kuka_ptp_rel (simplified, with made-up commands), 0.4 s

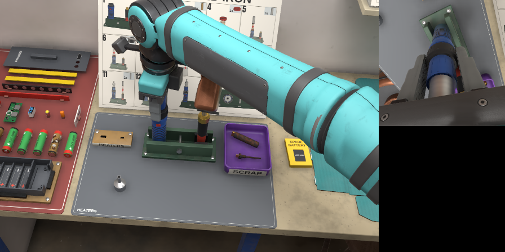R joints -2 14 87 0 79 144, 794 30 138, 0 0 -100, 63 -78 0, 37. Camera 291 373 814, 49 -42 -77, -60 -80 5

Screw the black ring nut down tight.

PTP_REL {A1 0.06, A2 -0.02, A3 0.03, A4 0.02, A5 0.02, A6 -0.05}
GRIP(54.4)
